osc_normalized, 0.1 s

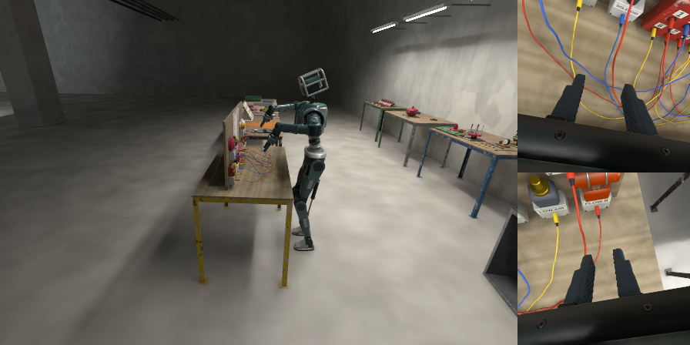R 457 -429 277, 50 -18 -85, -2 -98 20, 24. L 406 295 253, 49 -18 -85, 0 -98 20, 45. Base. Camera 393 2216 835, 3 -93 -38, -100 -4 2

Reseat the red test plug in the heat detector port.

[0.116, 0.031, -0.008, 0.001, 0.001, 0.007, 0.57, 0.000, 0.000, 0.000, 0.000, 0.000, 0.000, 0.18, 0.000, 0.000, 0.000]
